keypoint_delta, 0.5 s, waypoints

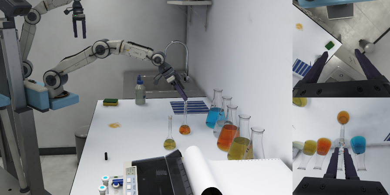R 196 482 1415, 56 82 -11, 19 0 98, 14. L -428 218 1889, 0 100 0, -75 0 66, 80. Camera 684, 0 32 95, 100 1 0

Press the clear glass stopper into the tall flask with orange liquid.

R500487500502500514497501486 L500500500
